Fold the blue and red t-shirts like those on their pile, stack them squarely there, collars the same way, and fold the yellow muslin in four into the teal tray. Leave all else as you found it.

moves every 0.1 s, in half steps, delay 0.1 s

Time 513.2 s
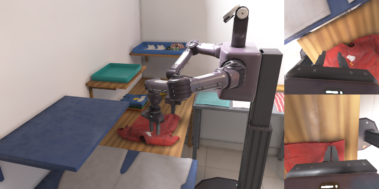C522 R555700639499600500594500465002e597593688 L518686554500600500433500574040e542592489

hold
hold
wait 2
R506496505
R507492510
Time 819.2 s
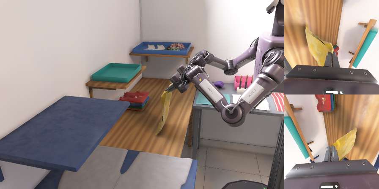C522 R549636623423564503562576480002e658626665 L538636593436564543437425520002e604630497

R490452503498500494500 L490450503498500494500
R492452502499500496500e452468488 L493450504e467468548
R494454502499500496500e455454504 L496450506499502496500e435418494
R496456501499500496500e463436521 L496454501497500497500e425392463
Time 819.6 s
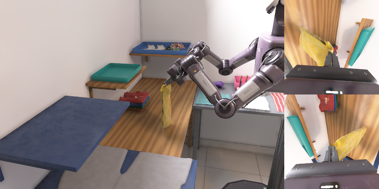C522 R546626624425566502565573479002e647623660 L535626594439567542435427521002e599627510

R497458497499500496500e471420535 L494462494496498495500e443398466
R500466500501500496500e481426533 L497470497498500494500e463426478
R503476501e488448523 L499476498e479448486
R503488501499500498500e495472512 L502486499e489472493
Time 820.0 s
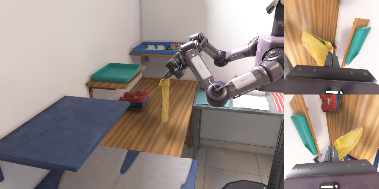C522 R545617624427569502567571479002e641608666 L534617594441570541432430522002e587606504

R502494499
L504498499
hold
hold
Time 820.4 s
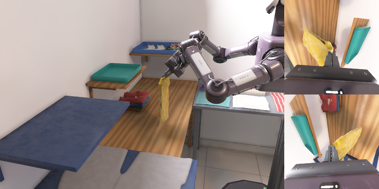C522 R545616624428569502567571479002e640604668 L534616594441570541432430522002e586603503

hold
hold
hold
hold
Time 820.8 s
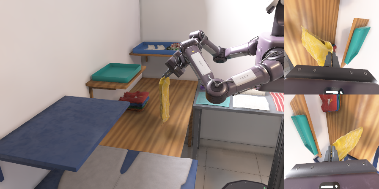C522 R545616624428569502567571479002e640604668 L534616594441570541432430522002e586603503

hold
hold
hold
hold
R502490499 L502490499
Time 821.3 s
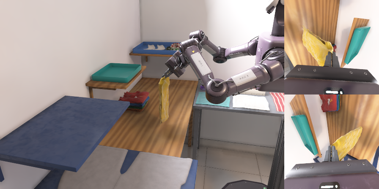C522 R545616624428569502567571479002e640604668 L534616594441570541432430522002e586603503

R501480502e496478508 L502480499e491478497
R501468502501500502500e496460514 L501466497501500502500e487458492
R501458502e495452516 L501456496e486448490
R499448503499500503500e494444515 L501448497501500502500e486440490
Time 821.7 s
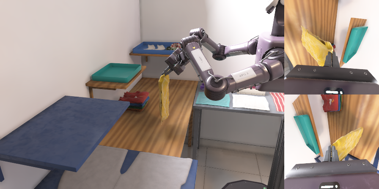C522 R544611625427569502567571479002e640599669 L533611594441569541433429522002e584598502

R497444503499500503500e494440513 L499442498501500504500e489436493
R499442503501500504500e495440510 L499440498e492438494
R499440503e496442506 L500442500501500502500e493438498
R499440503501500502500e496444501 L499440498501498504500e496442501
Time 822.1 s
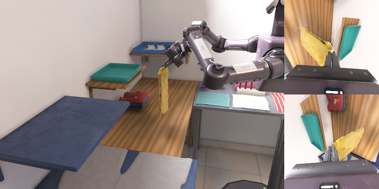C522 R543599625426567502565573479002e639586672 L533599594439568542434428522002e582584500

R501442502501500502500e496446501 L501440497e499446498
R502442499501500504500e501448502 L502442499501500504500e503450501
R502440499e502446499 L502440499e506450498
R503442501501500502500e503450495 L501442497501500502500e506450500
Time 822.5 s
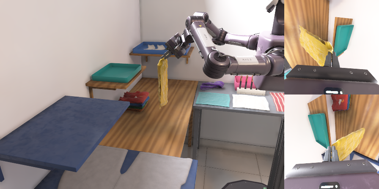C522 R542587626424565502564574480002e639574673 L532586594437566542436426521002e582571499

R502438499e504444494 L502436499e510440499
R502442499501500502500e509442495 L504442499501500502500e513440500
R502440499e513440494 L502442499e516440497
R503440501501500502500e514440491 L501442497501500502500e518440498
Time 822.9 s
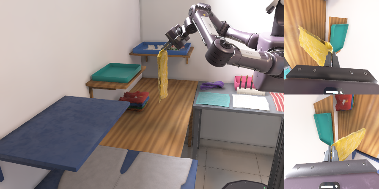C522 R542574626424564503563575480002e640561672 L532573594436565542437425520002e584559499

R502442499e515444489 L502442499501500502500e521442500
R502448499501500502500e515450489 L502446499501500502500e521450501
R504454499e513458487 L502454499e518460505
R504466499501500502500e510470491 L501466497501500502500e514472504
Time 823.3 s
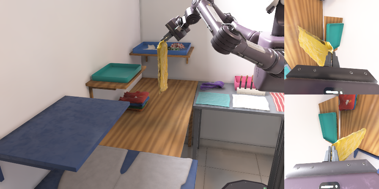C522 R542562626423563503562576480002e644548670 L532561594436564542438424520002e589546498

R502476499e506482492 L502476499e509482503
R502488499e501492496 L502486499
hold
hold
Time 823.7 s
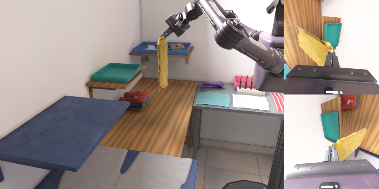C522 R542558627422563503561576480002e646543669 L531557594435563542439424520002e591541498

hold
hold
hold
L506498498
R504496499
